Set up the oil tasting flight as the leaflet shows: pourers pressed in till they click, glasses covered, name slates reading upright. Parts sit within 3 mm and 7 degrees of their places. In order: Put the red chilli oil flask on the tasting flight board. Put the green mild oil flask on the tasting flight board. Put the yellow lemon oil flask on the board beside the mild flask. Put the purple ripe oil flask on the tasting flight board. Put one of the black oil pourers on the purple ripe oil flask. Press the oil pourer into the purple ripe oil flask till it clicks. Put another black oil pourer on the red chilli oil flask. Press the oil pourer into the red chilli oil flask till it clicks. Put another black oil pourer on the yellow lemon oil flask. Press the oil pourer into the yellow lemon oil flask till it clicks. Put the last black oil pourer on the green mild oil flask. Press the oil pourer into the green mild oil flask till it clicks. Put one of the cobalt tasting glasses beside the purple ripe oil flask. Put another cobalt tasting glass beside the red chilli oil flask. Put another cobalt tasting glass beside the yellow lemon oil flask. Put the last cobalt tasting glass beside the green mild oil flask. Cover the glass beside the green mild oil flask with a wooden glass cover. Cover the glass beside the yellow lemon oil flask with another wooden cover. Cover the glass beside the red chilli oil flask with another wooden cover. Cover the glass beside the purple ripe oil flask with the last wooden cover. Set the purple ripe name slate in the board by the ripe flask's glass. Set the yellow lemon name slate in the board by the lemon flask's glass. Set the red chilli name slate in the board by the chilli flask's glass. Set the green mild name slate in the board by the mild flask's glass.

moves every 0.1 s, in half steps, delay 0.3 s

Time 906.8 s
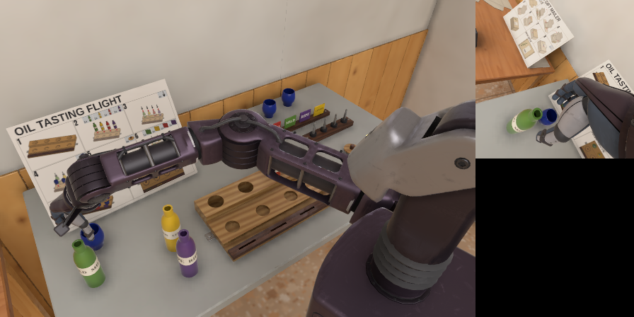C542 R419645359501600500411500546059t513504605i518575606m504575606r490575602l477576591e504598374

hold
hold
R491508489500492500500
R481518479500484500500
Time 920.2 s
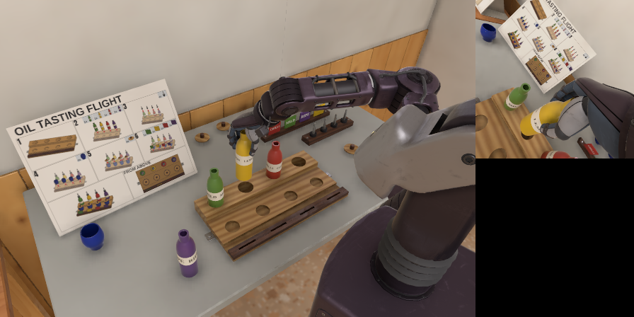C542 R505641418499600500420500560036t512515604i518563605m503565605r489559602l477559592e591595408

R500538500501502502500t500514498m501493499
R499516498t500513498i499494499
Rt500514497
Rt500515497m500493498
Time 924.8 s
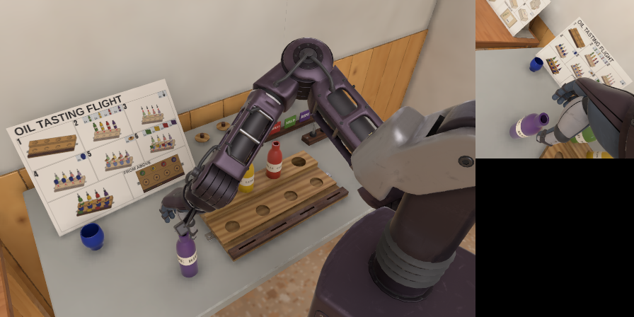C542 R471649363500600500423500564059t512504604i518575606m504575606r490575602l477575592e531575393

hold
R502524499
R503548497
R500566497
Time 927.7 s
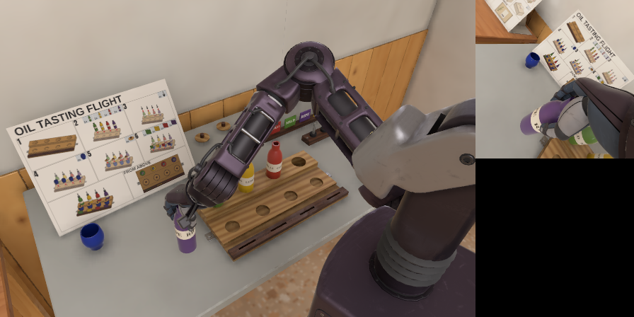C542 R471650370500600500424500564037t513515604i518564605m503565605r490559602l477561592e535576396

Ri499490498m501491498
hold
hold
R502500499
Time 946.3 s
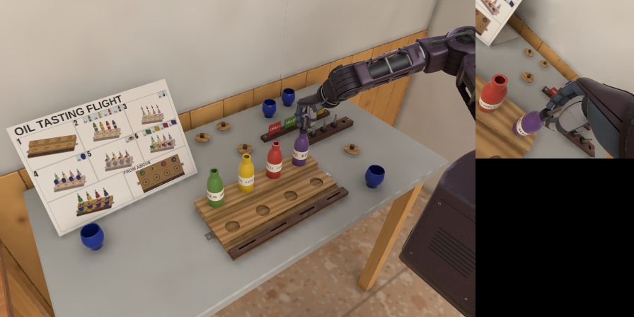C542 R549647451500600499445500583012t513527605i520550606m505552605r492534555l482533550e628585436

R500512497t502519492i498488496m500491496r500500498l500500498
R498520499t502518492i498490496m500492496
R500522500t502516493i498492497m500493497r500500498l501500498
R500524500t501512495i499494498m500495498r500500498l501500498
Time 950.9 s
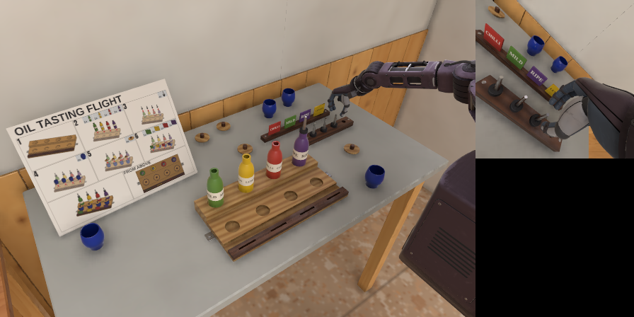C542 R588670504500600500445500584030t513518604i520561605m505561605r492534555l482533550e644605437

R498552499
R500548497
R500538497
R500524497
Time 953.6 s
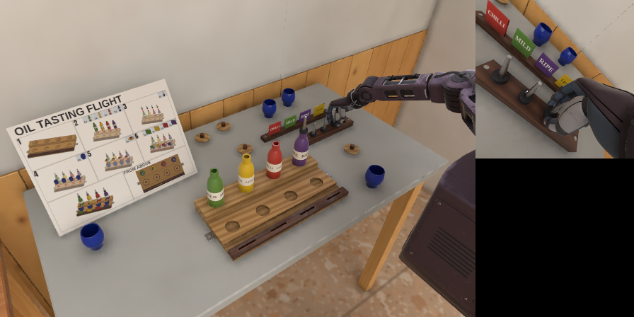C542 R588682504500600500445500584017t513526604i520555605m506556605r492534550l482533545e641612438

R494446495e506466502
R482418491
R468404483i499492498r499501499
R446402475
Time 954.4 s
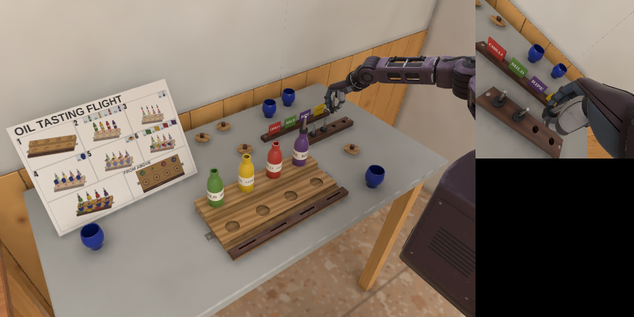C542 R582663501500600500446500584016t513526604i520556605m505555605r491535547l482535543e642601438

R412452437e451462496
R414458428
R416466422
R421472416
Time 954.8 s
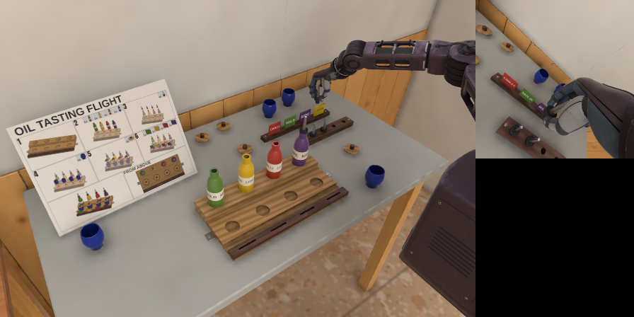C542 R565649493500600500446500584016t513526604i520556605m505555605r491535547l482535543e634593438

R426478409e451470488
R433484402e454468485
R440490397
R446496395
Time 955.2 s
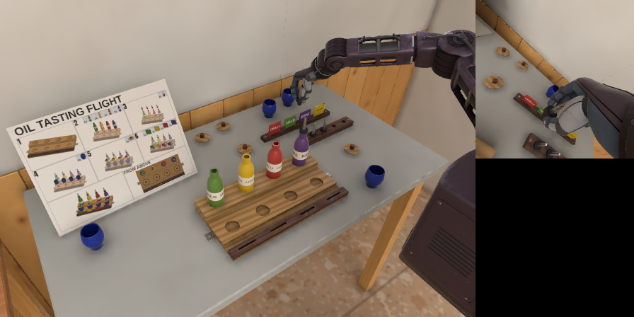C542 R547642478500600500446500584016t513526604i520556605m505555605r491535547l482535543e624587436

R453502392498498499500t500514495r500501500
R462510397
R470518407e458488483
R480526433500500500500e467494488
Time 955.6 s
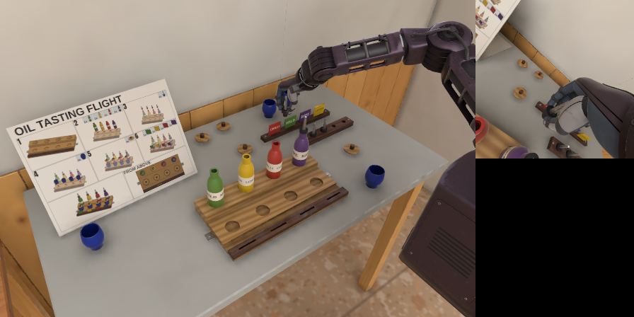C542 R535639458500600500446500584016t513526604i520556605m505555605r491535547l482535543e614581433

R488530459e478508496
R497522480
hold
hold
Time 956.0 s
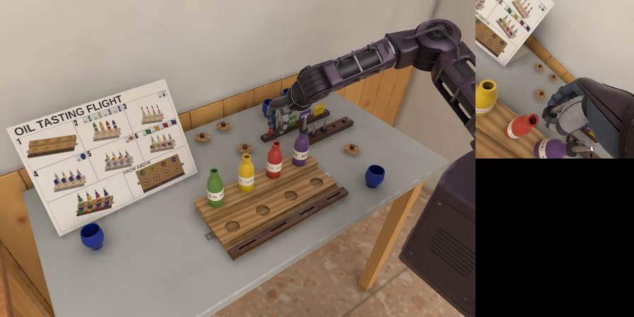C542 R528643440500600500445500583016t512526604i520555605m505555605r491536547l482535543e606579430

hold
hold
R502502497508500506500
R504504495514500511500
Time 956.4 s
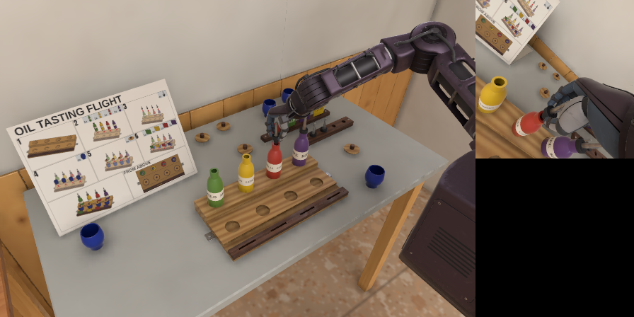C542 R528646438500600500445500583016t512526604i520555605m505555605r491536547l482535543e605581431

R504508495513500510500
R501512496
R500518497
R498518496
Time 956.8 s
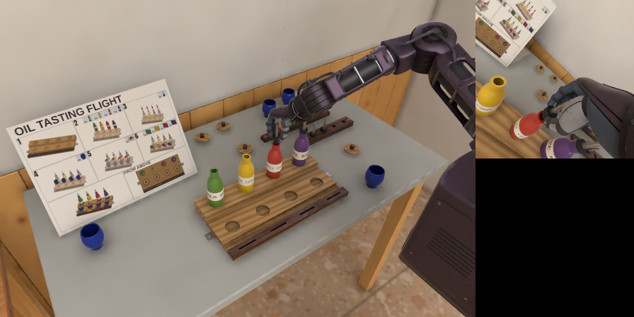C542 R528646438496600506445493583016t512526604i520555605m505555605r491536547l482535543e605581431

R500512497t502513496
R500504497
hold
hold
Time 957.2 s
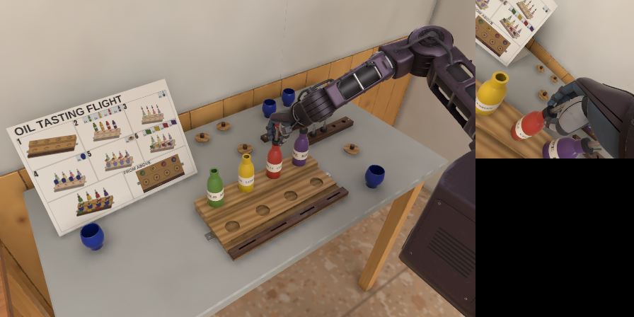C542 R528650438495600507445491583016t512526604i520555605m505555605r491536547l482535543e605583431

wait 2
Rt501507498i499496499m500497499
Rt500499500i500499500m500499500
R498496499t500498500i500502500m500502500
R498492499t500498500i500503500m500503500
R498486499
R500482500m500501500
Rm500499500
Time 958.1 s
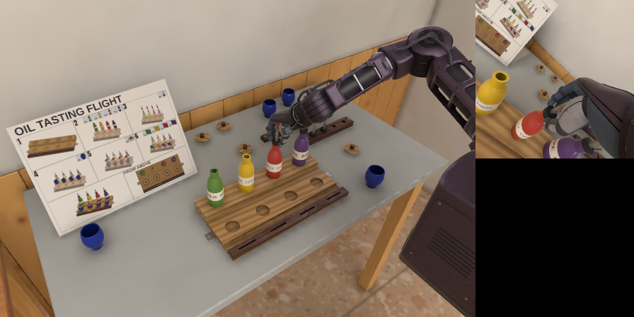C542 R528650438495600507445491583019t512524604i520556606m505556605r491536547l482535543e605583432

R500494497t500498500m500499500r500500501l500500501
Rr500499504l501498502
Rt500497501m500501501r500499503l500499504
Rr500499505l500499503
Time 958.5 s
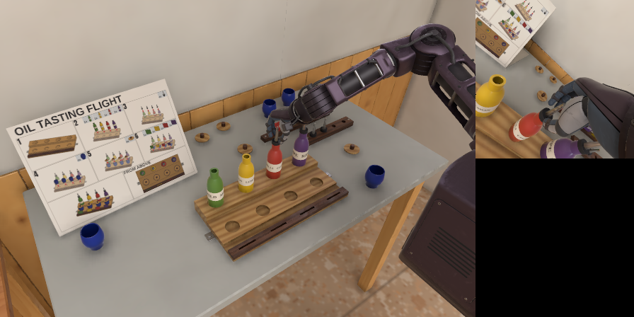C542 R528647438495600507445491583022t512523604i520559605m505558605r491536547l482535543e606582431

Rt500504500i500494500m501496500r500499505l500500505
Rt500506500m501495500
Ri500494500m500495500
Rt500504500i500495500m500495500r500500501
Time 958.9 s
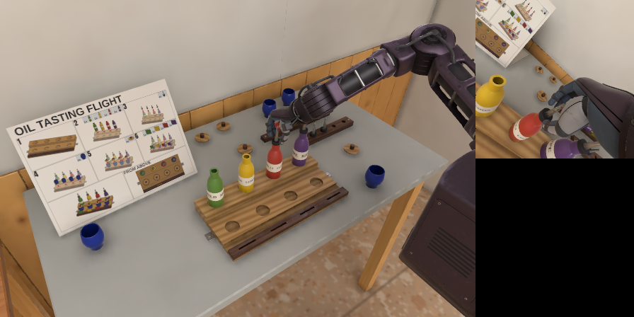C542 R528647438495600507445491583025t512521605i520559605m505558605r491535551l482533546e606582431

Rt500501500i500499500m500499500
Rt501511497i499494498m500494498r500500499l500500499
R500502497t500502500i500498500m500498500r500499500l501500500
R500506497t501511497i499494498m500494498r500500499l500500499
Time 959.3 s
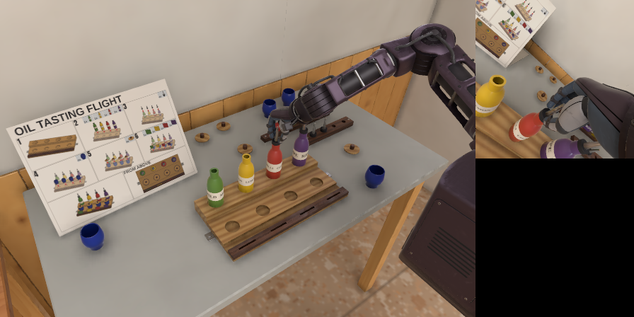C542 R528647438495600507445491583013t512526605i520552606m505553605r491534555l482533550e606582431

R500512497t502518492i498490496m499492496r500500498l500500498
R500520497t503519491i498489495m499491495l500500498e493506500
R498522499t502514494i498492497m500495497r500500498l501500498
R497522500t502511496i498493498m500497499r500500498l501501498
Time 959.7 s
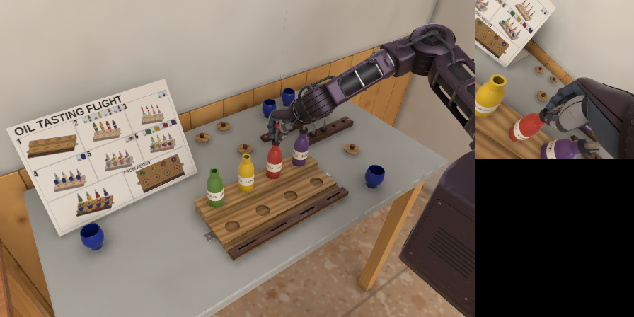C542 R528648438495600507445491583005t513531604i520549605m505548605r492534555l482533550e606582431

R497516500t502509496i498494498m500499500r500500498
R499506502t501507497m500501500r500500498l500500498
R499498502t501506498i499495499m500501501r500500498l500500498
R497488500t501506498i499496499m500502501r500500498
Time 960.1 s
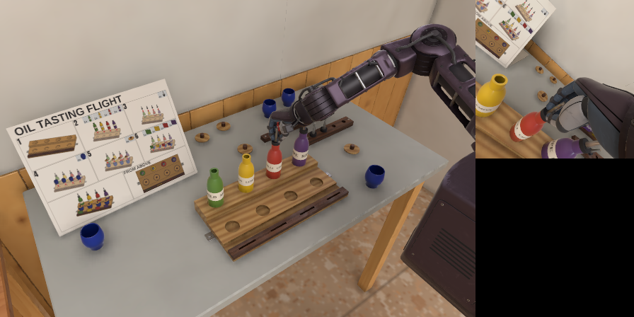C542 R528648437494600508445490583001t512533603i520549605m505544602r492534552l482533547e605582431

Rt501509497i499494498m500499500r500501498l500500498
R500496497t501503500i499495499m501500500r500501498l500501498
R501504496t501501500l500501499
Rt501502500m500499500r500501499
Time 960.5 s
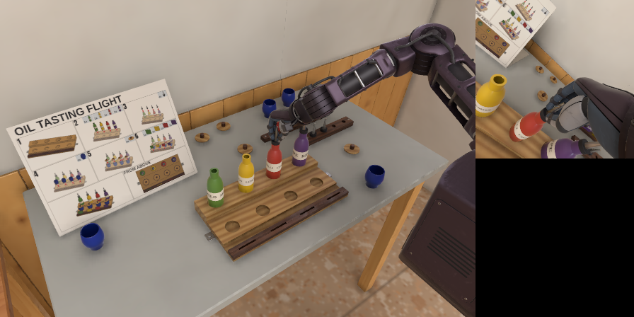C542 R528648438495600507445491583002t512533603i520549605m504545603r492534550l482534545e605582431

R500500497t500502499i499496498m500501500
Rt501500500i499497499r500501501l500500501
Rt501500500i499498499r500500502l500499502
Rt500499501m500502501r500499503
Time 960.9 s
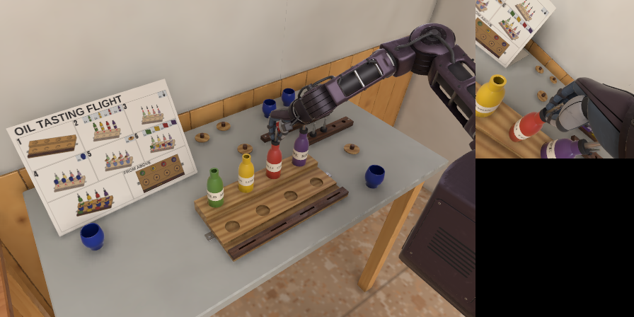C542 R528648438495600507445491583002t512532603i520549606m505545604r492535548l482535543e605582431

Ri500498500l501499502
Ri500499500r500499502l501500502
R498502499t501499500r500500502
Rl500500502
Ri500501500
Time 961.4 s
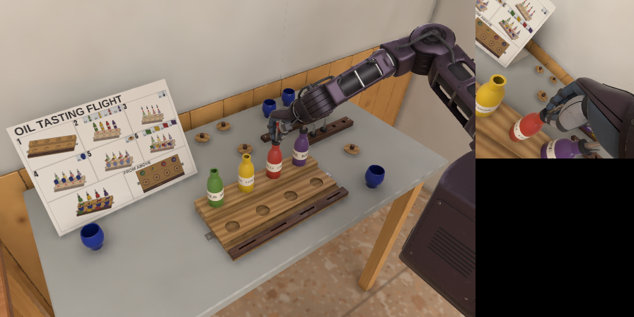C542 R528648438495600507445491583004t512531604i520548605m505547604r492534551l482534546e605582431

Rr500500501
Rt500499500i500499500m500502501r500500501
Rt500499500i500499500l500499501
Rt500497501i500502500m500504501r500500501
R500498497t500492500i500508500m500508500r500500502l500500501
R500490497t500489501i500512500m500511500l500500501
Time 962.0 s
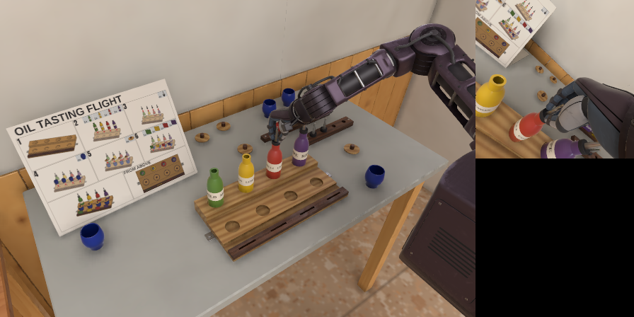C542 R528648438495600507445491583006t512530604i520549606m505548605r492534553l482534548e605582431

R500478497t500489500i500510500l500500501
R500458497t500494500
R503442500r500499501e513464490
R515426516
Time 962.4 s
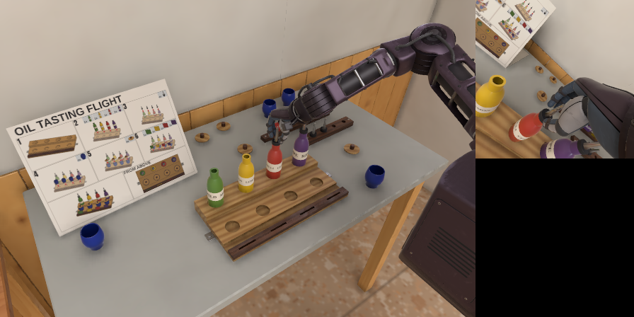C542 R528647438495600507445491583023t512521605i520557606m505558605r492534555l482533549e605582431

R531422536498500499500
R552442561
R566474579497500498500
R572504587e572516517
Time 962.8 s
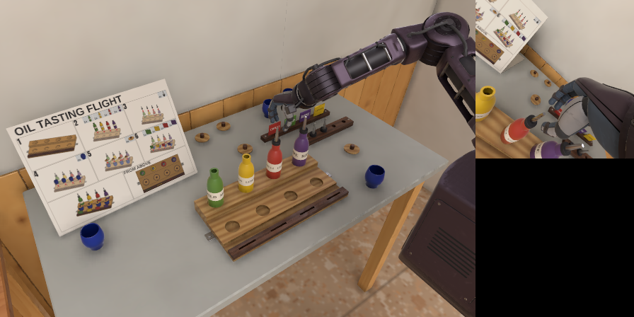C542 R530635440495600507445491583031t512517604i520561606m505561605r492533556l482533550e609576430

R572520587498500496500e566522515
R569532582e560530513
R567542580497500498500e555538514
R567548580e549540512
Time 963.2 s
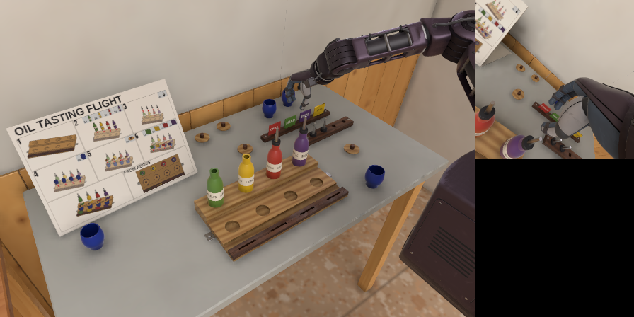C542 R543630457496600505445494583031t512517604i520561606m505561605r492533556l482533550e624575432

R566552579497502498500e543540510
R565558576e534540508
R562562574498500499500
R558568569500500497500
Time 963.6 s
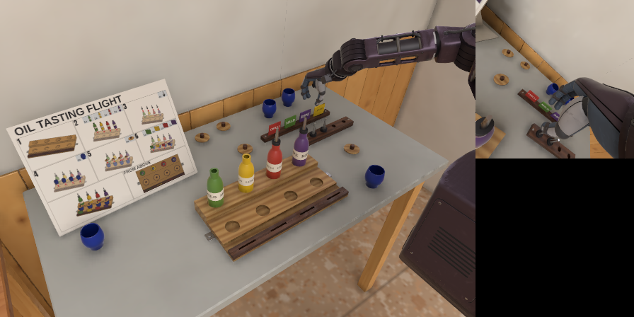C542 R557639473498600503445496583031t512517604i520561606m505561605r492533556l482533550e635582435

R555574566500500497500
R548576556498500499500
R538576543
R524566525
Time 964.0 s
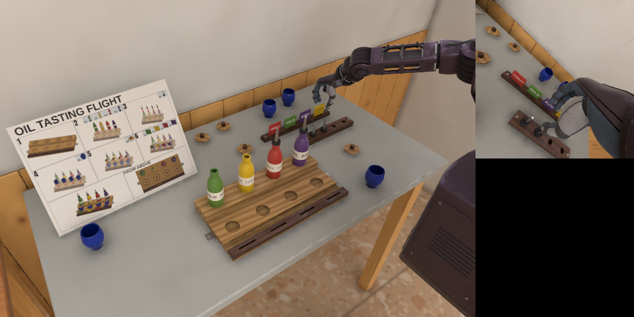C542 R570653489500600501445499584031t512517604i520561606m505561605r492533556l482533550e641591436

R510552510e489524504
R502528501501500498500
hold
hold
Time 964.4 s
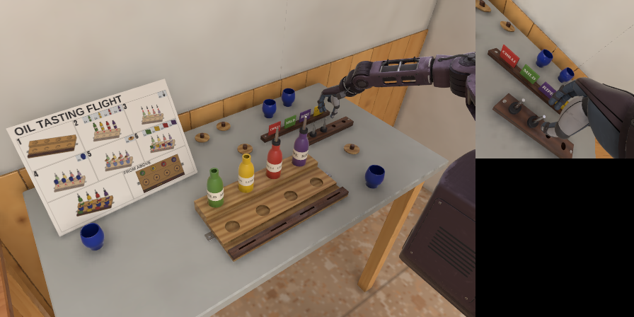C542 R577667497500600500445500583031t512517604i520561606m505561605r492533556l482533550e641601438

hold
hold
hold
R498496496
hold
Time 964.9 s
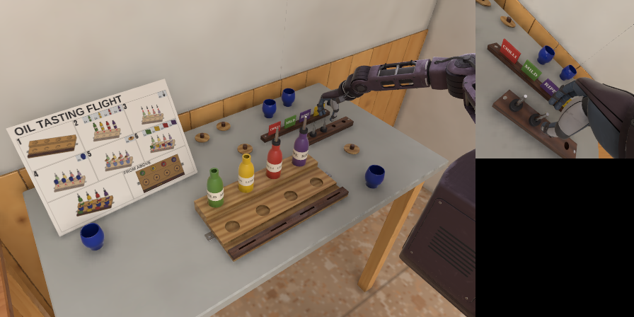C542 R577670497500600500445500584031t512517604i520561606m505561605r492533556l482533550e639602438

R500496497
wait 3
R500518497
R500540497
R500554497
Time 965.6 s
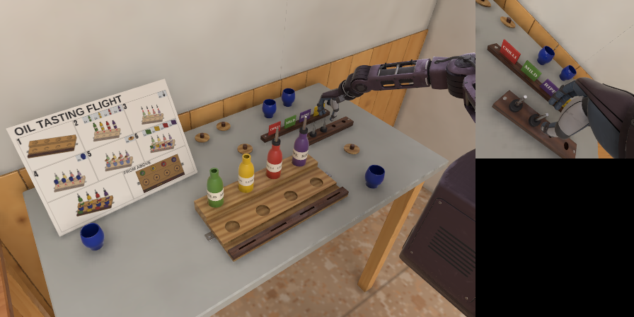C542 R577670497500600500445500584031t512517604i520561606m505561605r492533556l482533550e639602438

R498550499
R500542497
R500532497
R500518497
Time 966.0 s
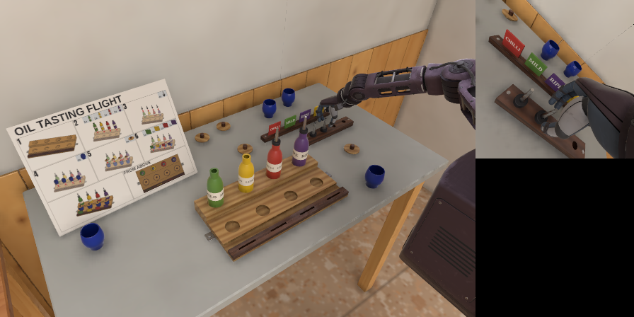C542 R577678497500600500445500584031t512517604i520561606m505561605r492533556l482533550e638605438

hold
hold
Rm500501500
hold
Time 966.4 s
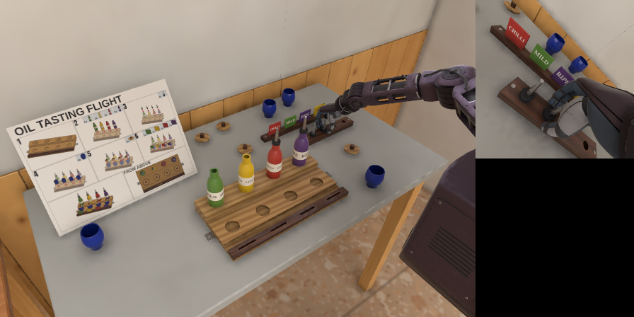C542 R577683497500600500445500584030t512517604i520561606m505560605r492533556l482533550e636609439

Rm501501500
R501500498m501502501
hold
R500500497
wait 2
Rt501505500i500494500m500496500
Rm500495500
Rt500505500i500494500
Rt500504500i500499499m499495500
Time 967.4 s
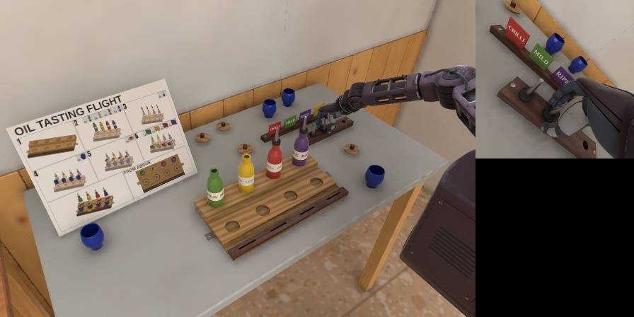C542 R577683497500600500445500584031t512517604i520561606m506561605r492533556l482533550e636610439

Rt500504500
Rt500505499i499494499r500500499
Rt501511497i499490498m500497498r500500498l501500498
Rt501506498i499492499m500499499r500500497
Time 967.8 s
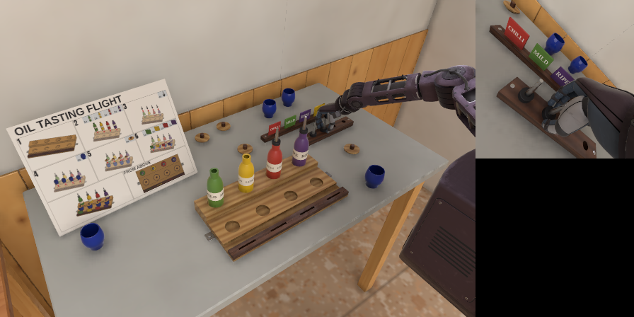C542 R577683497500600500445500584022t513522605i520559606m505555605r492533556l482533550e636610439

R501498496
R501490496500500500500r500500498l500501498
R501486496t500505499i499492498m500498499r500501498
Rt500507499i499495499m500497499
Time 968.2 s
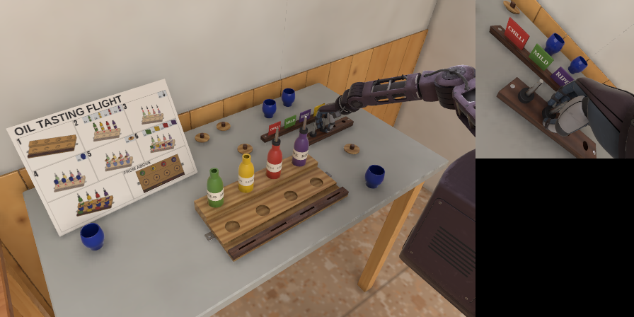C542 R577683497500600500445500584019t513524604i520558606m505554605r492533554l482533548e636610439

R500494497t501509498m500496499r500501498l500500499
Rt501511497i499494499l500500499
Rt501512496i499493498m500495498r499501498
R500494497t501513496i499492498m500494498l500501499
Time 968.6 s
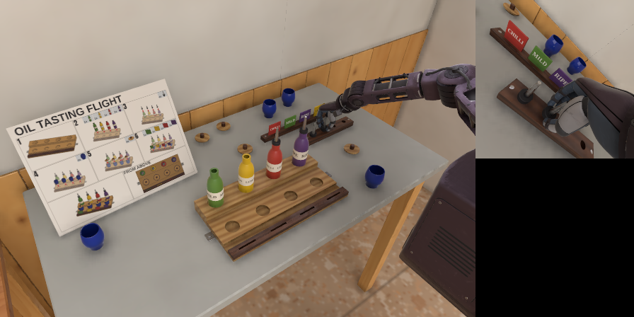C542 R577682497500600500445500584018t513524604i520555605m505554604r492534552l482534546e637609438

R500474497t501513496i499491498r500501498l500501498
R497450498t502515496m500493498
R489424494t502515495i499490497r500501498e506456499
R478404489
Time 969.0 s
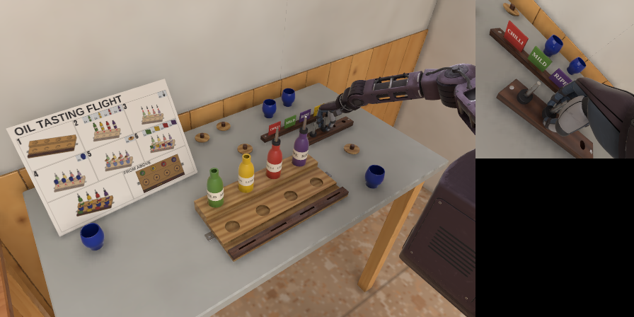C542 R578681497500600500445500584016t513525604i520555606m505553605r491535550l482534545e637609438

R463396482
R451402476t502514496i498492498l500500499
R436412469
R429422464e458456496
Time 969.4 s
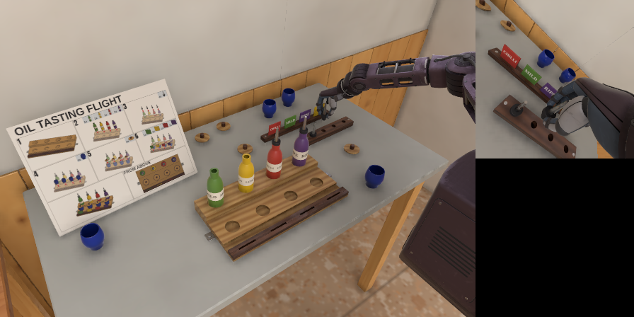C542 R575665496500600500445500584016t513525604i521554606m505553605r492536548l482535544e638601438

R421432456t501513496m500495497e449458494
R416442449t501512497m500495498e444460491
R413452442t501511497i499493498m500496498
R413460440t501512497
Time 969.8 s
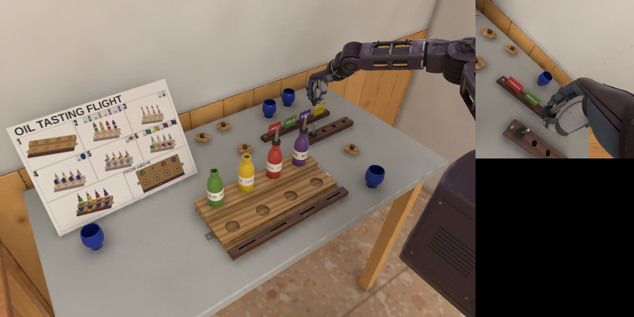C542 R562648490500600500445500584016t513525604i520555606m505553605r492536547l482535543e633592437

R415468434
R415472426
R420480420e438476479
R422486417t501511497e438478476
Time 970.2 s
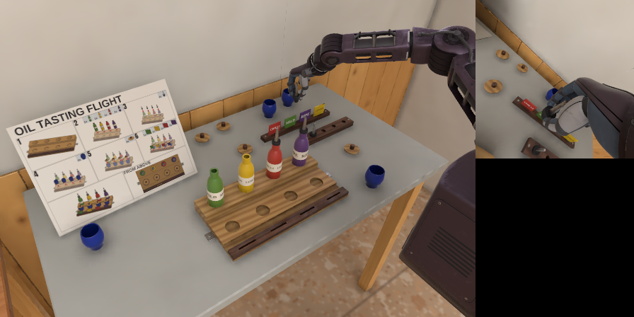C542 R544639479500600500445500584017t513525604i520555606m505553605r492536547l482535543e621585436

R428492413e439482474
R431498408t501510497e442486474
R438504403i499494498e442488471
R443508402e443490470
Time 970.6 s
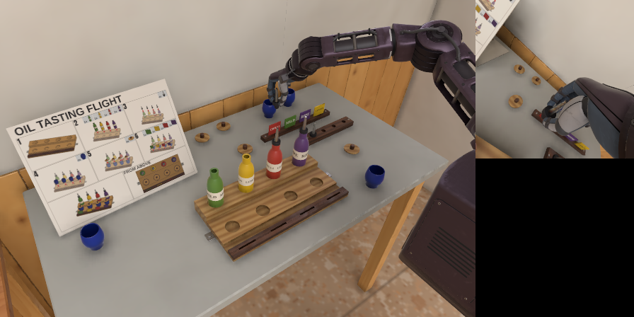C542 R528635464500600500445500584017t513525604i520555606m505553605r492536547l482535543e608580432

R447512400t501512496i499493498
R450516400t501515495i499492498m500495498
R459524404t502516495i499491498m500494498
R468530416
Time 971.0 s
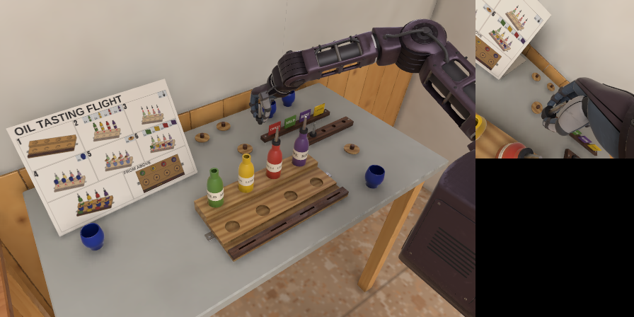C542 R515637445500600500445500584017t513524604i520555606m505553605r492536547l482535543e597578426

R480534440
R489534464
R496522485t501514495e488506493
Rt501513496i499492497
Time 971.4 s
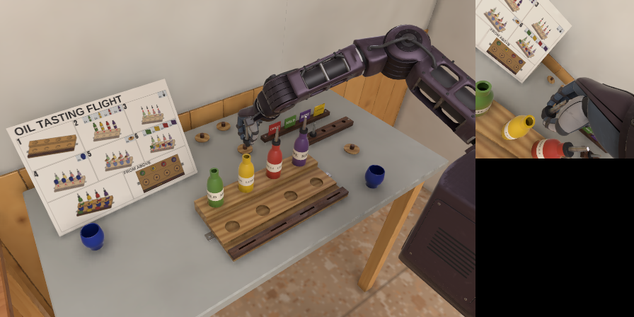C542 R507642427500600500445500584016t513525604i521555606m506553605r492536547l482535543e586578420

Rt501512497m499495498
hold
Rt502514496i498492498m499494498
R504500498501500506500t502515495
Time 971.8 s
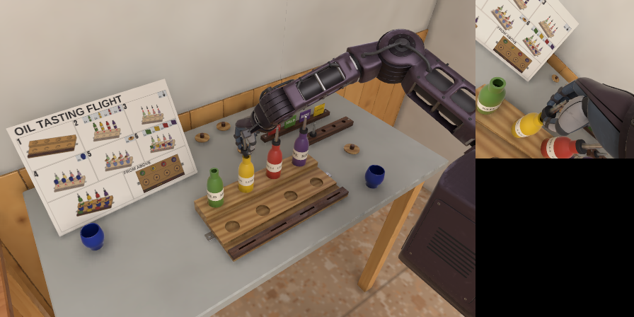C542 R506646424500600500445500584016t513525604i521555606m506553605r492536547l482535543e583580418

R510500497499500514500
R510504497498500516500
R507510498t502512496m500495498
R502516497
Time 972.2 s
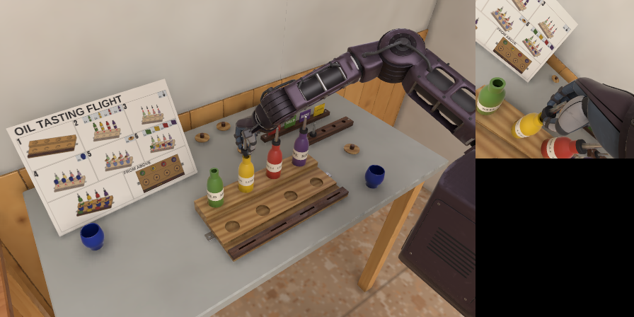C542 R507646424498600500445499584016t513525604i520555606m504553605r492536547l482535543e583580418

R500520497t501511497
R500516497t501512497
Rt501513496
R501502498
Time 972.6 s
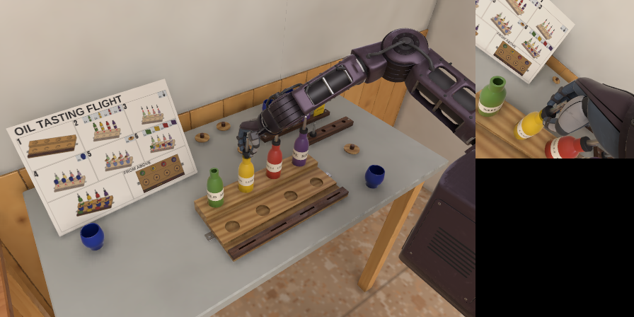C542 R508648424492600499445496584016t513525604i520555606m504553605r492536547l482535543e586581421

Rt501512496
Ri499492498
Rt501509498i499494499m500497499
Rt500503500i500498500m500499500
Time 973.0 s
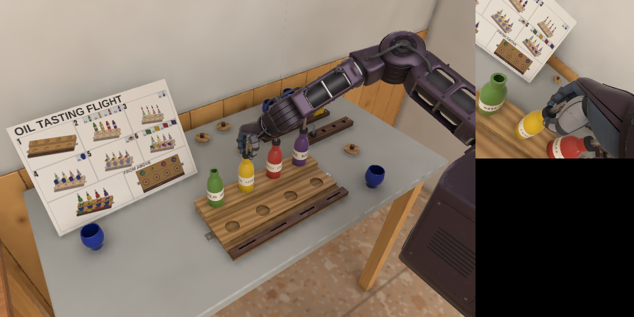C542 R508650424492600499445496584016t513525604i520555606m504553605r492536547l482535543e586582421

R500498497t500499500i500501500m500501500
R498496496t500497500i500503500m500503500
R497492498t500496500i500504500m500504500
R497486498t500497500
